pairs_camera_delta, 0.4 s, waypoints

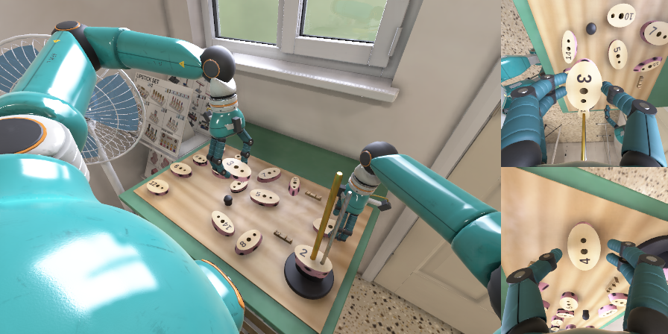R 241 156 628, -13 74 66, -30 60 -74, 67, tips 0 -43 146, 12 41 147, -12 42 147. L -41 -5 573, 10 84 54, 73 -43 54, 47, tips 0 32 145, 12 -32 146, -12 -33 147. Base. Camera 564, -1 -78 -63

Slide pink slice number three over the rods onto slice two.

R: position x=+0 y=+0 z=+0 grip=+1 thumb thumb_x=+0 thumb_y=+0 thumb_z=+0 index index_x=+0 index_y=+0 index_z=+0 middle middle_x=+0 middle_y=+0 middle_z=+0 | L: position x=+76 y=-29 z=-121 rotation rx=-0.6 ry=-4.0 rz=-3.1 grip=-15 thumb thumb_x=+0 thumb_y=-8 thumb_z=-1 index index_x=+0 index_y=+5 index_z=-1 middle middle_x=+0 middle_y=+8 middle_z=-1 | base forward=+0 left=+0 turn_left=+0.0
